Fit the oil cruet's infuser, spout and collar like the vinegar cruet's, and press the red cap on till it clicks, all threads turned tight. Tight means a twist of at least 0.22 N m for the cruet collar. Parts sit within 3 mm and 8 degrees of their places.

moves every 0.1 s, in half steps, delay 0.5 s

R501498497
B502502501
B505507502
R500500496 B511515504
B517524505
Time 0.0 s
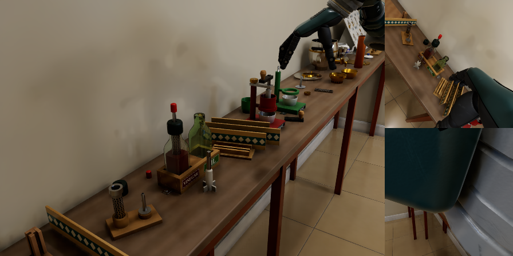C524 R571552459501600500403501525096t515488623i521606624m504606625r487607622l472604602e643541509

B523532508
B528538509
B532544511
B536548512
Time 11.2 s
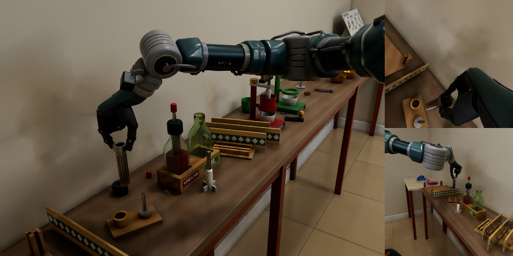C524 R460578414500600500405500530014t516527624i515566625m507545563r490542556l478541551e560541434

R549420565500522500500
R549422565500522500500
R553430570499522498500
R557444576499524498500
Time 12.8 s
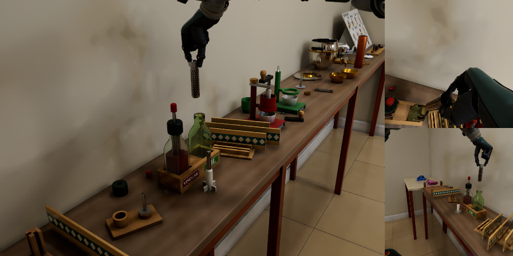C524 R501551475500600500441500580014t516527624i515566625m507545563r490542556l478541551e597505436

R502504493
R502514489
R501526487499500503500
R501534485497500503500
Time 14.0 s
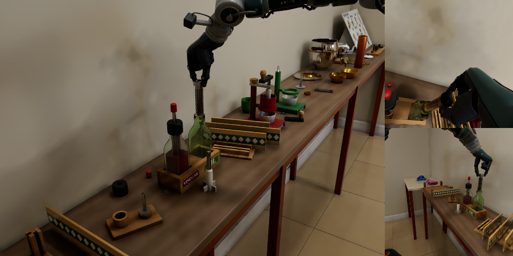C524 R503565475498600498442500581014t515527624i515566625m507545563r490543556l478541551e599503435

R501512497
hold
hold
hold
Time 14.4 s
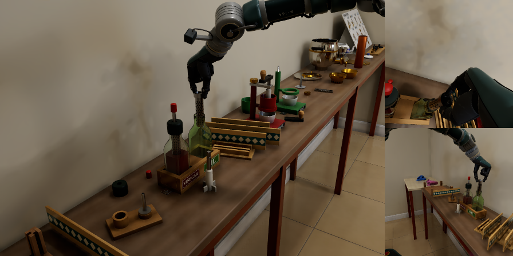C524 R503574475498600498442501581014t515527624i515566625m507545563r490543556l478541551e597504435

R501504497
R501512497
R501526497503500501500
R502534495
R502534495503500501500
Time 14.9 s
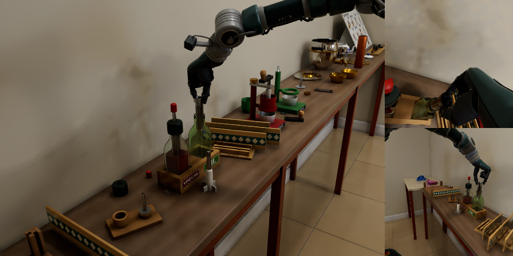C524 R503576475498600498442501581014t515527624i515566625m507545563r490543556l478541551e596505436

R501528497
R501522497
R501516497
hold
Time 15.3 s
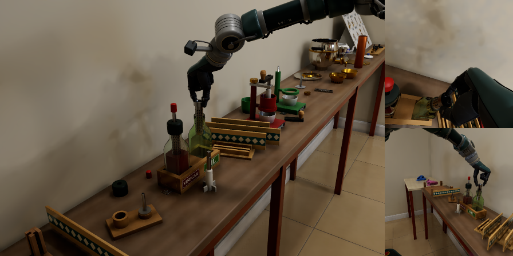C524 R503580475498600499442500581014t515527624i515566625m507545563r490543555l478541551e596505436

hold
hold
Rt502514496
Rt501511497i501489497
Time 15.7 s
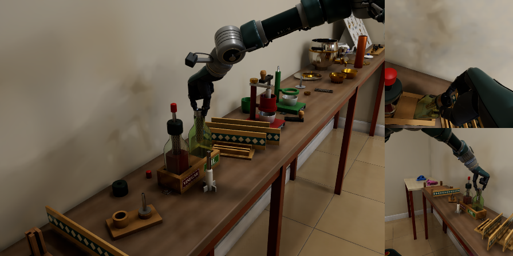C524 R503586475498600500442499581014t515527624i515566625m507545563r490543555l478541551e594507436

R501500497t500504499i500496499
Rt500499500i500501500
Rt500499500
Rt500499500i500502500
Rt500498500i500503500
Rt500495500i500506500m500500502r500499501l500499501
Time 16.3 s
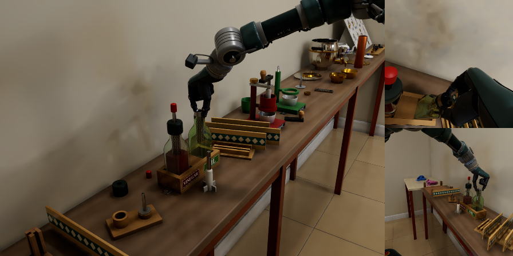C524 R503586475498600500442499581014t515526624i515566625m507545563r490543555l478541551e594507436

Rt500494500i500506500m500499506r500499502
Rt500496500r500499505l500499504
Ri500502500m500500506r500499504
Ri500501500m500500506r500499506l501499506
R501488497r500499505
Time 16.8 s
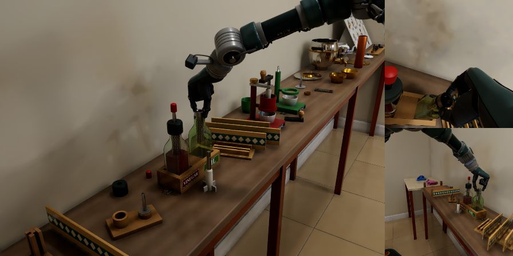C524 R503587475498600499442499581018t515523624i515569625m507545563r490543555l478541551e594507436

R500472494r500499505l501499504
R497448486r500500502e514496497
R490430474500502500500t500503500i500498500m500500501r500500501
R478426453500504500500t500505500i500495500
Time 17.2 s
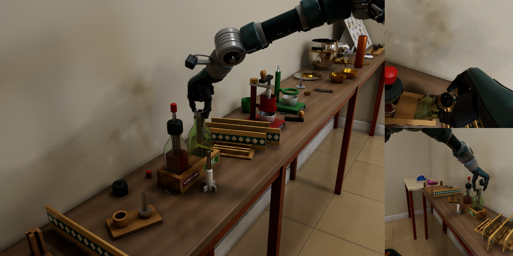C524 R503587475498600500442499581026t515518624i515575625m507544569r490541560l478540554e594507436

R465432432500506500500
R455444417499506498500t500504500i500495500
R452454409499506498500t500501500i500499500
R449472406499508498500t501505499i501494499m500500498r500500499l500501499
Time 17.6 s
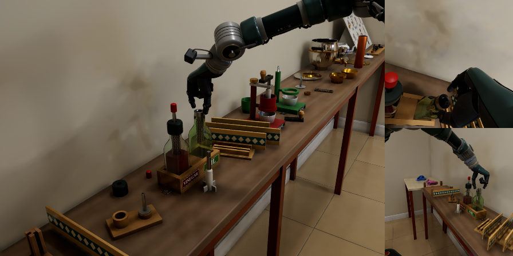C524 R502582474497600500442499581026t515518624i515575625m507544573r490540566l479539559e595506436

R449488406499508498500t500497500i500504500m499500500r500500501l500501500
R449514408499508498500t500494500i500507500r500500501
R454538415501508497500t500500501i499500501m500500501l500500501
R459562422501508497500t500505500i500494500r500500499l500499500
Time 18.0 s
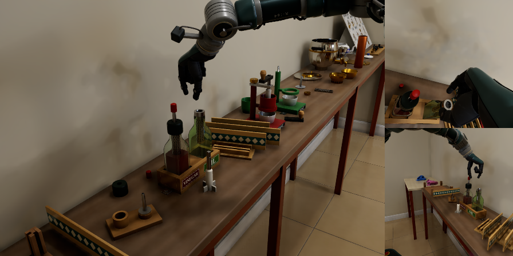C524 R496568462498600500445499584019t515523624i515570625m507543574r490540566l479539559e594508437

R461572427502506499500t500502500i500499500r500500499
R464578430500506500500t500502500i500497500
R465578432500506500500i499500500
R466582434t500501500i500499500r500500501
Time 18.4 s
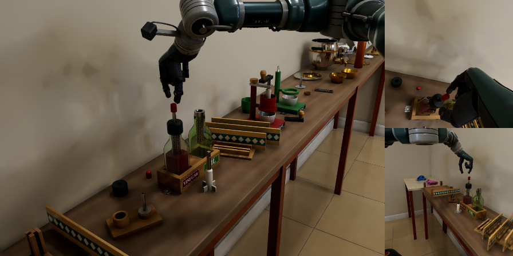C524 R485565443499600500450500586021t515522624i515572625m506543574r490540566l479540559e580521439

R467584438500504500500
R474582450
R482574464500502500500
R491556478
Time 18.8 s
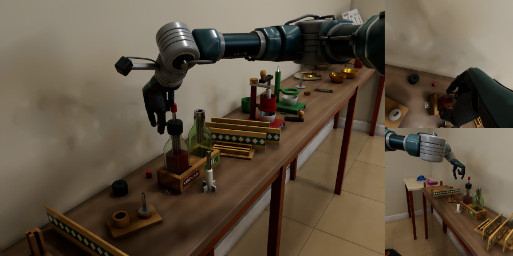C524 R477579428499600500454499589017t515524624i515570626m506543574r490540566l478539559e566535436

R497536486
R500516494
hold
hold
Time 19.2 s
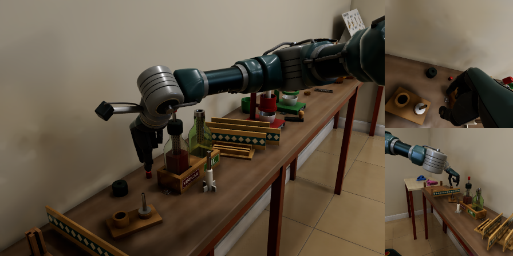C524 R470597416500600500457500590016t515525624i515569626m506543574r490540566l478539559e556547431

R502504499
R501512502
R502526499
R502536499
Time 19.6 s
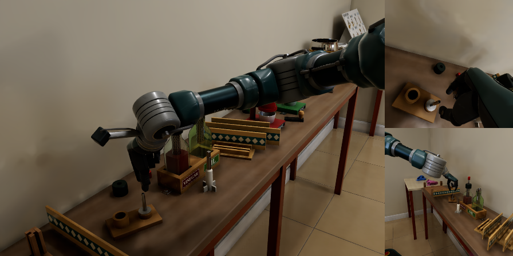C524 R469606413500600500457500590016t515525624i515569626m506543574r490540566l478539559e554551428

R501540497
R501538497
R501530497
R502520499
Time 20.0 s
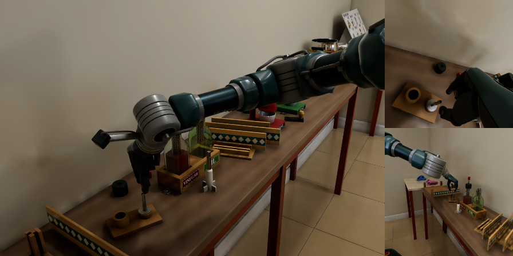C524 R469607414500600500457500590016t515525624i515569626m506543574r490540566l478539559e554552428

R502508499
R501502497
hold
hold
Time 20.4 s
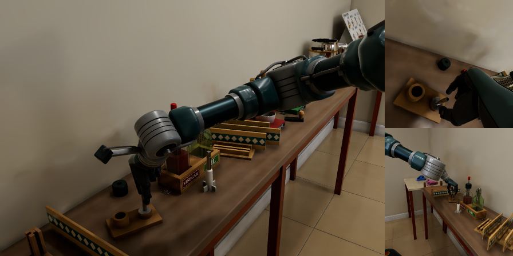C524 R469616413500600500457500590016t515525624i515569626m506543574r490540566l478539559e554554427

Rt500502500i500497500
Rt500505500i500494500
hold
Rt500504500i500494500
Rt500504500i501494500
Rt500504500i501494500
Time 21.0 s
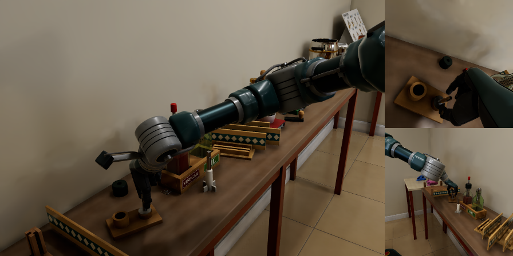C524 R469618413500600500457500590016t515526624i515569626m506543574r490540566l478539559e554555426

Rt500504500i501494500
Rt499504500i500494500
Rt499504500i500494499
Rt500503499r500500499
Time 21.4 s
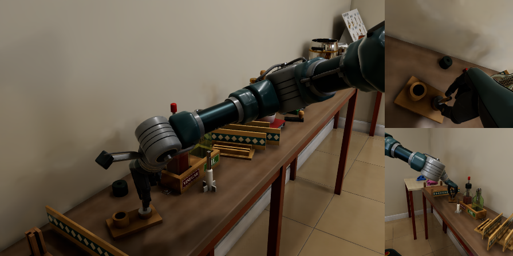C524 R469618413500600500457500590007t515531624i516561626m506543574r490540566l478539559e554555426

Rt501507497i501492496m500500497r500500497l501501498
hold
Rt501510497i501491497m500500497r500500497l501500497
Rt501509498m500500497r500500497l500500498
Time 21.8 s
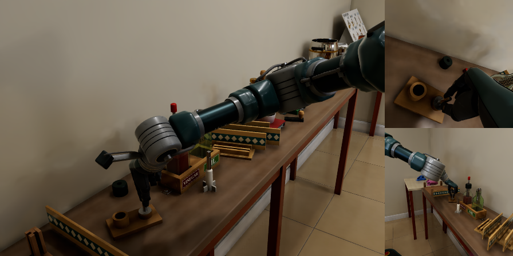C524 R469617413500600500457500590000t515534625i516556627m506543574r490540566l478539559e554555426

Rm500500497r500500497l500500498
Rm500500497r500500497l500500498
hold
R502496499m500500497r500501498l500501498
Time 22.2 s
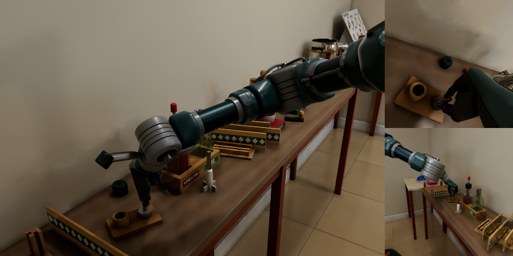C524 R469618413500600500457500590000t515535624i516554625m506544571r490540564l479540557e554555426

R502486499
R502472499
R504452500t502508498m500501499r499501499l500501499
R507434506
R514414518
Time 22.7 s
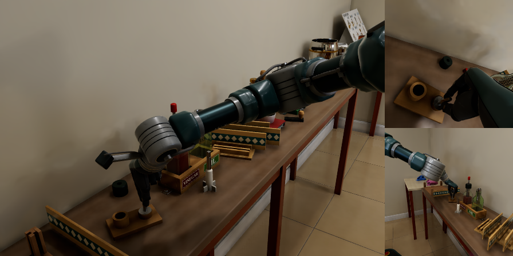C524 R469618413500600500457500590000t515535624i516555626m506544567r491540560l479539554e554555426

R520402531
R527398541
R532400550
R534402554
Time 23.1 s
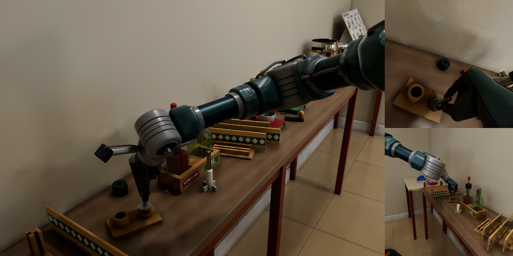C524 R469613414500600500457500590000t515535624i516554626m507544565r490541559l479541553e554553427

R534404555
R534406555
R535406557
R536408559
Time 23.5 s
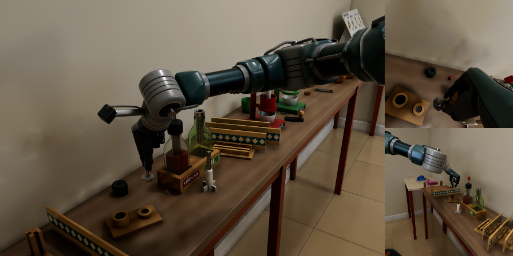C524 R472594420499600500457500590000t515535625i516554626m507545565r490542558l478541552e559544432

R540414564499500498500
R544432575
R550456586
R555488592
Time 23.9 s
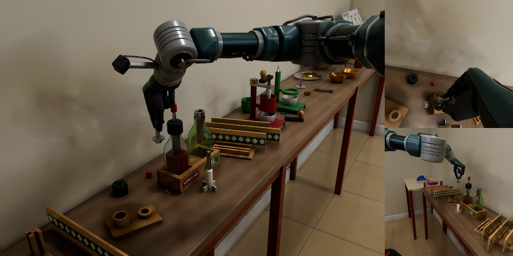C524 R479575432500600500457500590000t515535625i516554626m507545565r490542558l478541552e568532437

R556512594499500503500
R553530593
R552538591
R546546581
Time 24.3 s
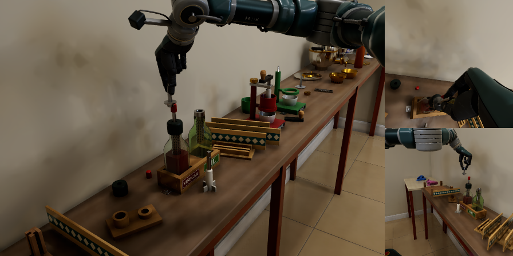C524 R486558445501600500457501590000t515535625i516554626m507545565r490542558l478541552e578522439

R539550567
R527544543
R516530524e503508501
R507514508e501512502
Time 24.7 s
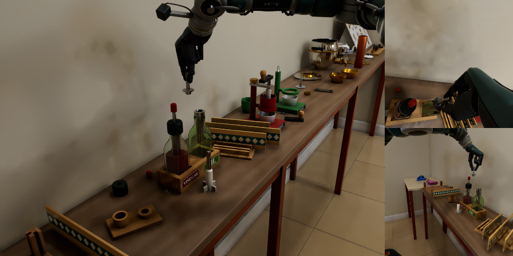C524 R497559465500600499457501590000t515535625i516554626m507545565r490542558l478541552e591511437

Re496506501
hold
hold
R499500492
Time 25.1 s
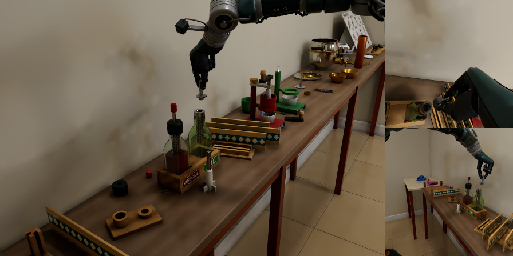C524 R505568479500600499457501590000t515535625i516554626m507545565r490542558l478541552e596506436

R497502486
R493508477503500501500
R491510471505500502500
R492514473
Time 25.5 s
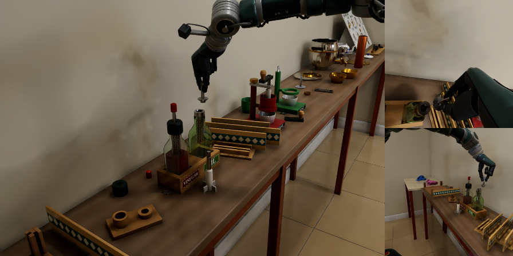C524 R505570481500600499457501590000t515535625i516554626m507545565r490542558l478541552e596507436

R494514479
R497516486
R500516494
R501514497
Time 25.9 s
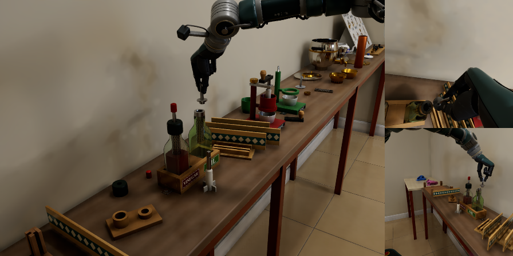C524 R504571479499600500457500590000t515535625i516554626m507545565r490542558l478541552e596507436

R502512499
hold
hold
hold
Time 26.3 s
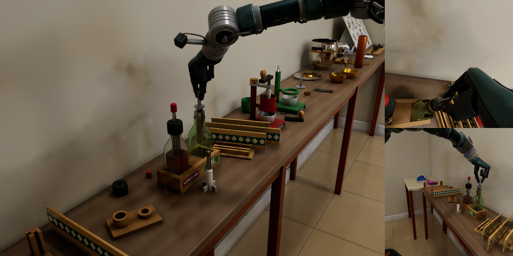C524 R503575475499600501457499590000t515535625i516554626m507545565r490542558l478541552e595508436

R503500497t501505499i501496499
Rt500501500i500499500
Rt500499500i500501500
Rt500498500i500501500
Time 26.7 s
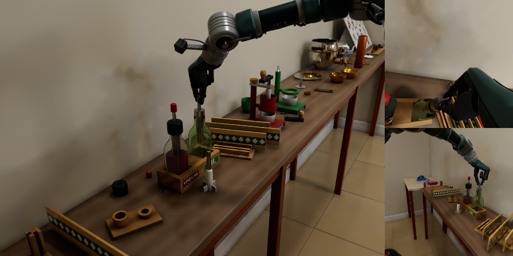C524 R503577475499600501457499590000t515535625i516554626m507545565r490542558l478541552e594508437

Rt500498500i500502500
Rt500497500i499503500
Rt500492500i499510499m500499503r500500502l500499502
Rt500494499m500499505l500499504
Rt500497500m500501504r501497504
Rm500501504r500498504l500500503
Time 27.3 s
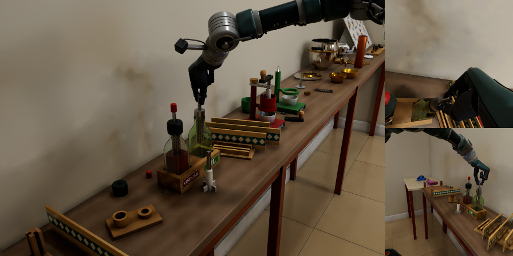C524 R503577475499600501457499590002t515533625i516556626m507545565r490542558l478541552e594508437

Rt500501500m500500502
Rm500500502r500500502l500500502
R501492497t500496500i500505500m500500502r500500502
R501482497t500492500i500508500
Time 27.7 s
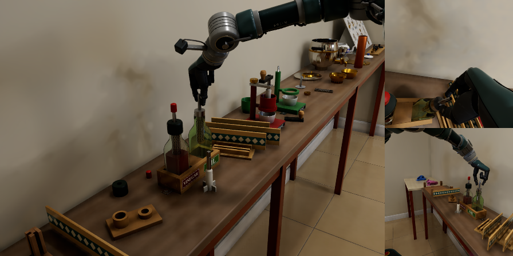C524 R503577475499600501457499590012t515527625i515564625m507544568r490541560l478540554e594508437

R501468497r500501502l501499501
R503450497m499499501l501499501
R503446497m499499502
R503458497
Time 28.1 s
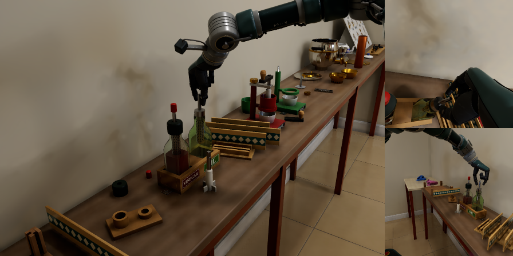C524 R503577475499600501457499590013t515527624i515566625m507544571r490539564l478540558e594508437

R501476497
hold
hold
hold
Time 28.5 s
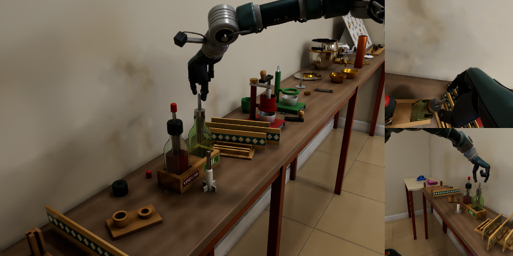C524 R503572475499600501457498590025t515520624i515574625m506544573r490540566l479539559e595507436

hold
hold
Rt500497501i500505501m500500504
Rt500487502i502515502m499504521
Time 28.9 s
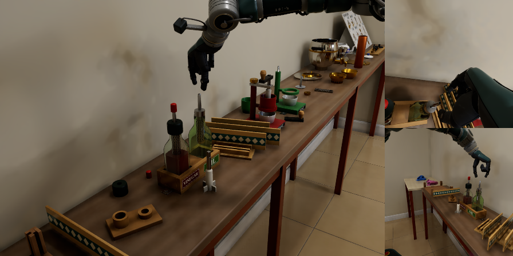C524 R503566475499600501457498590025t515519624i515574625m506543575r490540566l479539559e596506436

Rt500477501i505523501m499525542
Rt501474498i507523498m500548543
Rt501482496i505515497m501556526
Ri504507498m501535507
Ri502503499m501518500
hold
